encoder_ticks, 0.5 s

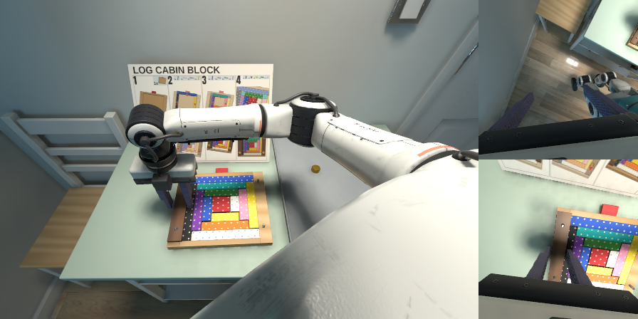R joints 68 22 -77 92 -110 95 99, 461 -74 35, 0 0 -100, -53 -85 0, 42. L joints 33 120 -10 124 126 -96 25, 260 402 307, 0 0 -100, 0 -100 0, 128. Torso joints 357. Base. Head -34 48. Camera 135 -45 524, 55 -38 -74, -56 -83 0
2824,2301,1172,3094,794,3129,3171,42,2427,3416,1938,3458,3481,952,2328,128,357,0,0,2048,1657,2594

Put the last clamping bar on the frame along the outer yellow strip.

2840,2301,1182,3103,810,3149,3171,42,2427,3416,1938,3458,3481,952,2328,128,357,0,0,2048,1658,2594
